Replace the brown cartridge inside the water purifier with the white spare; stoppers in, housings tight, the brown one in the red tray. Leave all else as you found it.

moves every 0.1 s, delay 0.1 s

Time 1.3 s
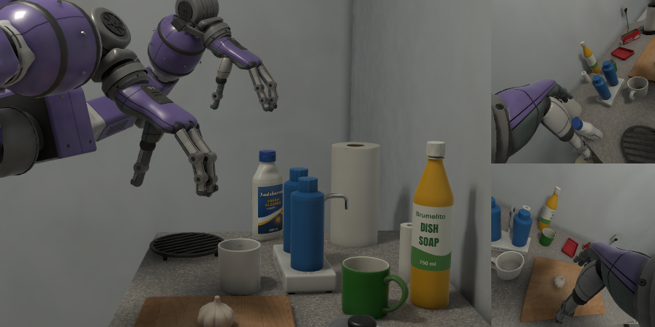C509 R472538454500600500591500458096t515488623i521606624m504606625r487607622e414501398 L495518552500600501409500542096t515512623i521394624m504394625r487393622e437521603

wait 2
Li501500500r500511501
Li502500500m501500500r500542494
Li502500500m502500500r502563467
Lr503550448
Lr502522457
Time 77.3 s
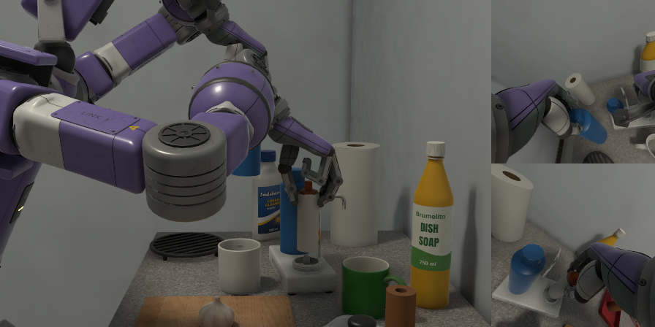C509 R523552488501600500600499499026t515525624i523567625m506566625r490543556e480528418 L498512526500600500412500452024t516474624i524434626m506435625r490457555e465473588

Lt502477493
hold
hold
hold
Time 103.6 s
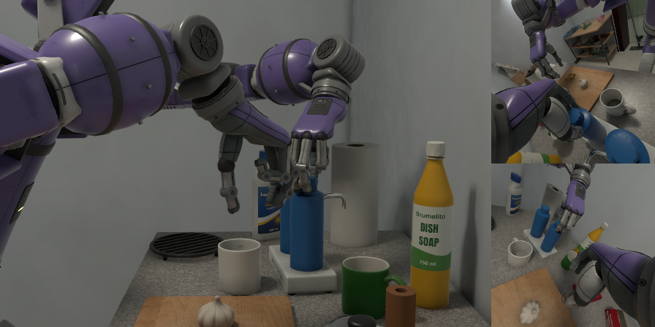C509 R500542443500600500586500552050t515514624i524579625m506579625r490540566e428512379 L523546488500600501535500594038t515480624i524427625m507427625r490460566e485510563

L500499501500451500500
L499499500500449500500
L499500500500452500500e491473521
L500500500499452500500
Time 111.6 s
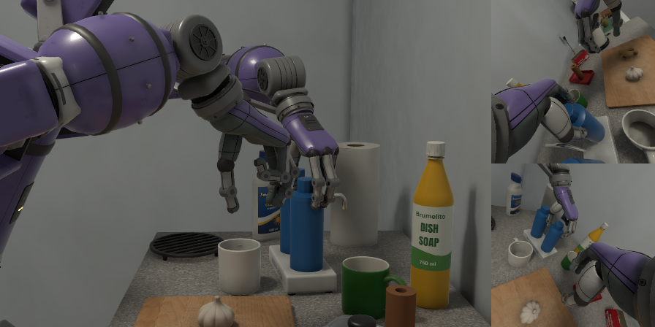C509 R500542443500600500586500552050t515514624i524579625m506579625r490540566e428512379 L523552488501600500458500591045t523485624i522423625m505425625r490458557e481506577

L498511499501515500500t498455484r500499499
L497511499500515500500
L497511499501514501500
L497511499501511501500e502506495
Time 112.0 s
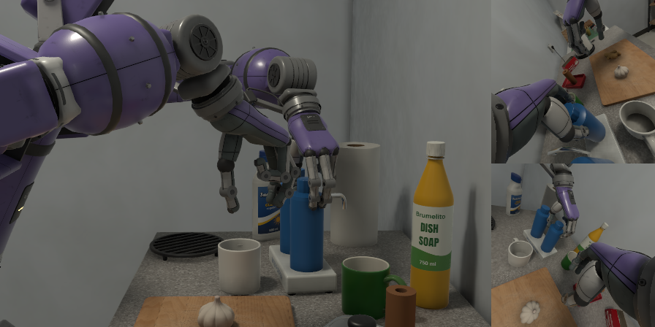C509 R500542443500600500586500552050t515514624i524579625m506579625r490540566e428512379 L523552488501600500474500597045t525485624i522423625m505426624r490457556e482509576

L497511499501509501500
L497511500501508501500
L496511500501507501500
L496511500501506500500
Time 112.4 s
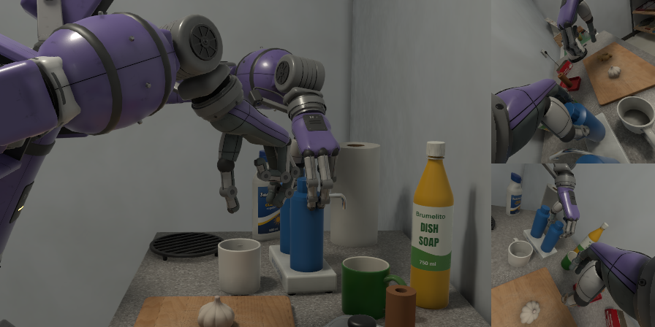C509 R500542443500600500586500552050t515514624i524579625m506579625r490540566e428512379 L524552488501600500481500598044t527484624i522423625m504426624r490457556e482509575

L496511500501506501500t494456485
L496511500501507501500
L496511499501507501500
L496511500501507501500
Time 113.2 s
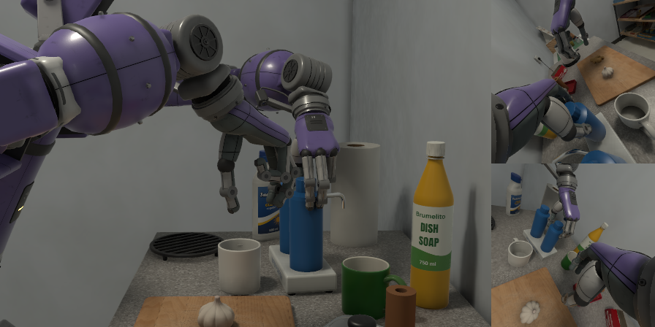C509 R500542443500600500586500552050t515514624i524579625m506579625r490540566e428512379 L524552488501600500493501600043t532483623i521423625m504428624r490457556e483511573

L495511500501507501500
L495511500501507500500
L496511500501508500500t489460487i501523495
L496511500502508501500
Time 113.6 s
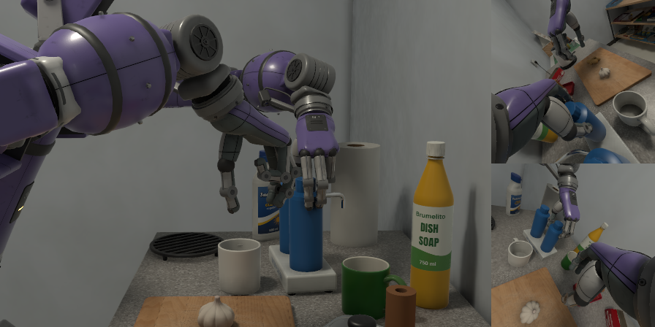C509 R500542443500600500586500552050t515514624i524579625m506579625r490540566e428512379 L524552488501600499500501600041t534483623i521423625m503429624r490457556e483512572

L496511500502507501500
L495511501501508501500
L495511501501508501500
L495511501502508501500t485462488m503514495
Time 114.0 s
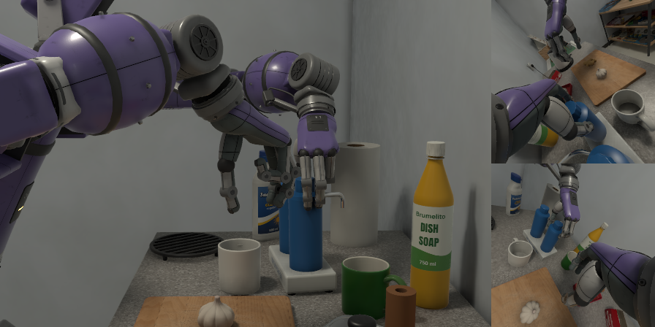C509 R500542443500600500586500552050t515514624i524579625m506579625r490540566e428512379 L524552488501600499506501600040t537482622i521423625m503429624r490457556e484513571

L496511501502508501500t485463489
L496511501502508501500i501522495
L500500500500499500500m502513496
hold
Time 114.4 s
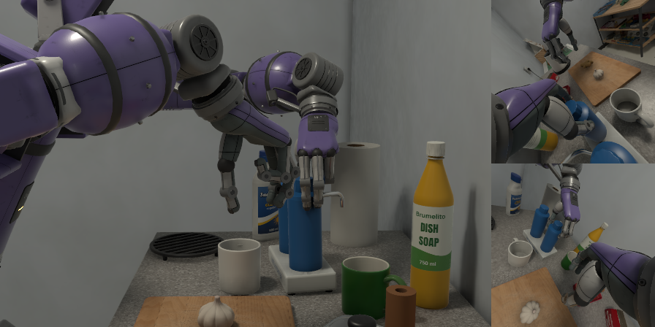C509 R500542443500600500586500552050t515514624i524579625m506579625r490540566e428512379 L524552488501600499505501600041t537482622i521422625m504429624r490457556e484513570

hold
hold
hold
L494504501t485464490
L492507501501504500500t485465491i500522496
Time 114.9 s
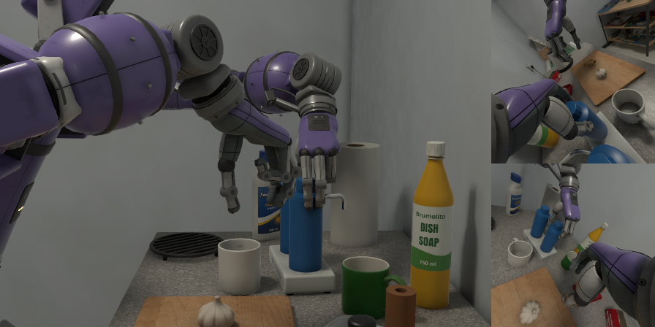C509 R500542443500600500586500552050t515514624i524579625m506579625r490540566e428512379 L524552488502600498505502600041t537482623i521422625m504429624r490457556e484513571

L492510501501506501500
L494512502501507501500t486466491i500521496m502513495
L496513502501509501500t484466491i501521496m502512496
L496513501502512501500
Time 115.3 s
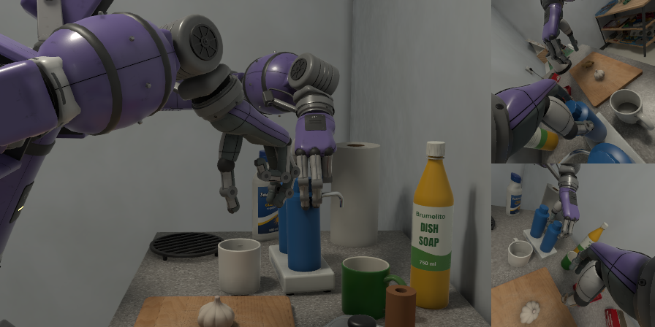C509 R500542443500600500586500552050t515514624i524579625m506579625r490540566e428512379 L523552488502600497510503599040t538481622i520422625m503429624r490457556e484514571

L495512501502513501500t483465490i501523495m503513496
L495512502502513501500t482464490i501524495m503513496
L496512502502511501500t481465490
L496513502502509501500
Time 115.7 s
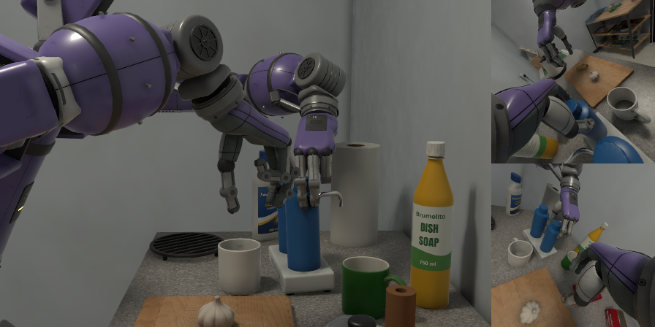C509 R500542443500600500586500552050t515514624i524579625m506579625r490540566e428512379 L523552488502600497521503598037t542479621i520422625m503430623r490457556e484515567

L495512502502508501500t479467491i502523495
L495512503503508501500
L496512503503508501500t478469492i502522495m503511496
L500500500500499500500
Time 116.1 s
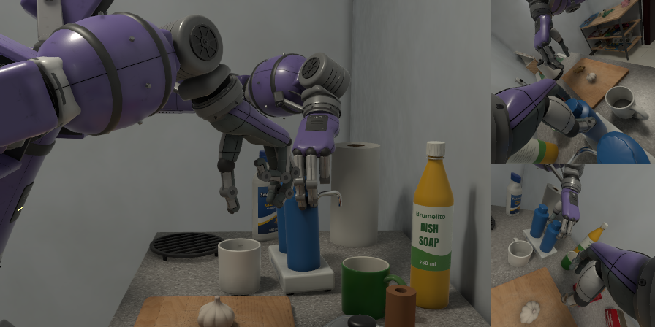C509 R500542443500600500586500552050t515514624i524579625m506579625r490540566e428512379 L523552488502600497527503596036t545478621i520422625m503431623r490457556e485515566

hold
hold
hold
L500500501t482469492i500522496
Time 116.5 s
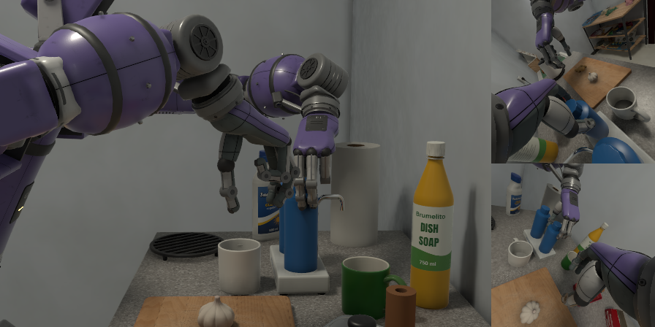C509 R500542443500600500586500552050t515514624i524579625m506579625r490540566e428512379 L523552487502600496522503597039t542479622i521421625m504429624r490457556e484515567

L500500501500501500500t491480496i501514498m501508497
L499500500501498501500t498497500i500502500m500501500
L498499500502494501500t500501500i500499500m500499500
L497499500503492501500t499501500i500499500m500499500
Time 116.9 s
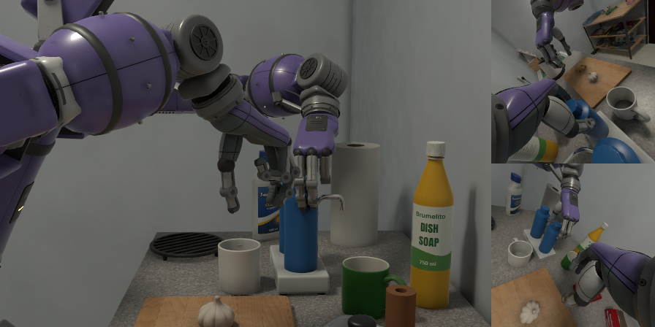C509 R500542443500600500586500552050t515514624i524579625m506579625r490540566e428512379 L523552487501600497519502598041t542481622i521420625m504429624r490457556e484515568

L497499500502493501500t500501500i500498500m500498500
L497499499501496501500t500502500i500498500m500498500
Lt497509501i501493500m501492500r500501503
Lt489513502i501490500m502485500r500501505
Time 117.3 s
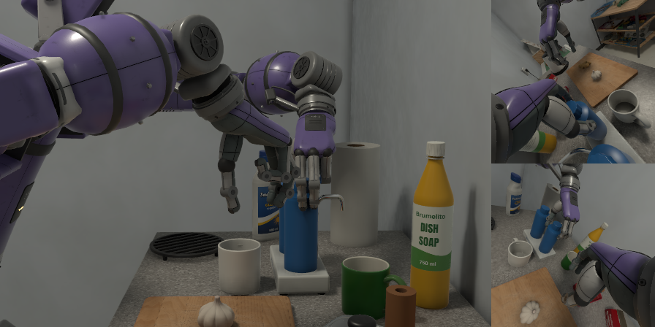C509 R500542443500600500586500552050t515514624i524579625m506579625r490540566e428512379 L522552488500600500511500599047t541483622i521417625m504425625r490457556e484514569

Lt482509502i502493500m502487500r500501505
L500498500t485504501i502498500m502494500r500501506
L500494500t487500500i501502500r500501505
L500485500t491500500i501504500r500501504
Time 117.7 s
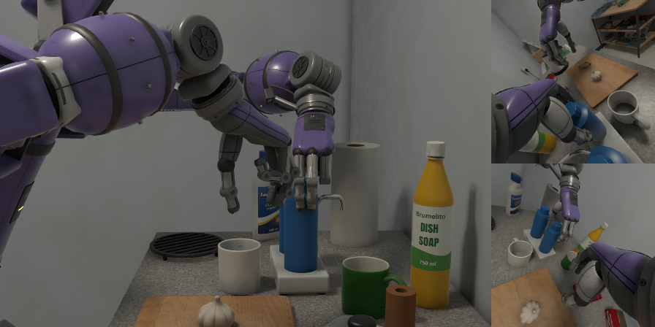C509 R500542443500600500586500552050t515514624i524579625m506579625r490540566e428512379 L522551488500600500511500599067t524494624i523410625m506412625r490459563e484513569

L500476500t493500500i500503500
L500467500e500481497
L500461500e500476495
L500455500e500474492
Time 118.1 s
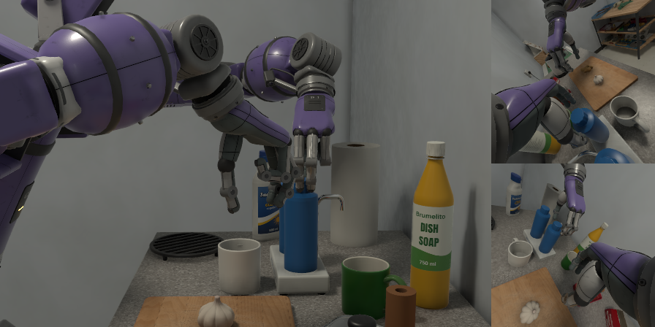C509 R500542443500600500586500552050t515514624i524579625m506579625r490540566e428512379 L522538488500600500511500599066t515493624i524413625m507412625r490459566e484506568

L500457500e500476491
L500466500e499480492
L500480500
L500492500
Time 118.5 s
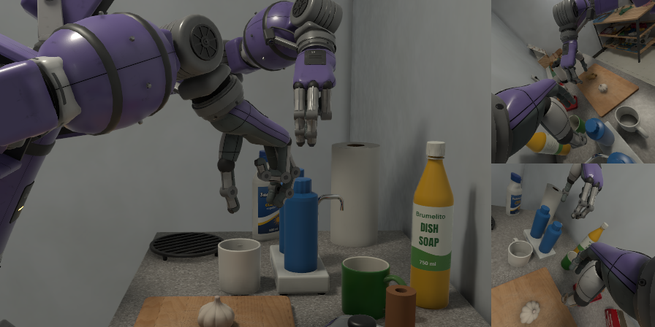C509 R500542443500600500586500552050t515514624i524579625m506579625r490540566e428512379 L522524487500600500511500599066t515493624i523413625m507412625r490459566e484498565

L500497500
hold
hold
hold
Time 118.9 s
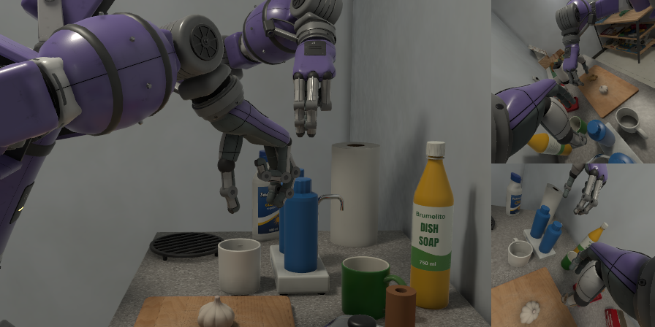C509 R500542443500600500586500552050t515514624i524579625m506579625r490540566e428512379 L522523488500600500511500599066t515493624i523413625m507412625r490459566e483497565

hold
hold
hold
hold
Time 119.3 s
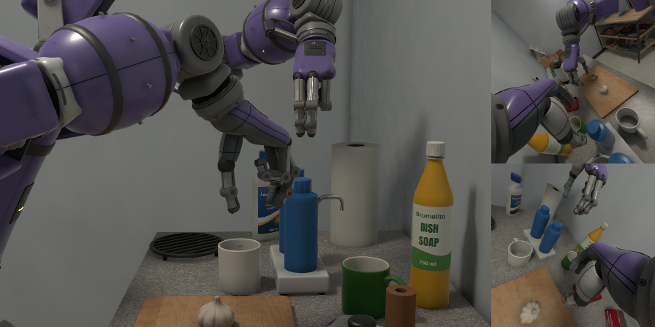C509 R500542443500600500586500552050t515514624i524579625m506579625r490540566e428512379 L522523488500600500511500599066t515493624i523413625m507412625r490459566e483497565

hold
hold
hold
hold
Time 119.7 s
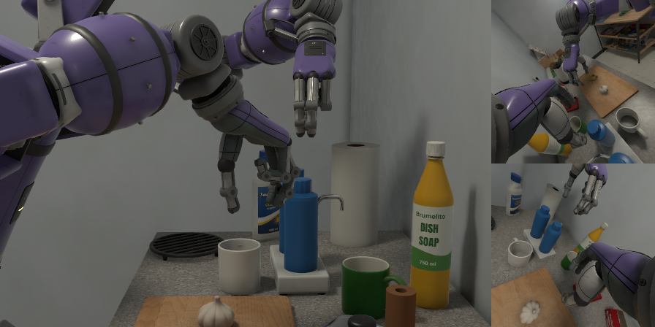C509 R500542443500600500586500552050t515514624i524579625m506579625r490540566e428512379 L522523488500600500511500599066t515493624i523413625m507412625r490459566e483497565

done
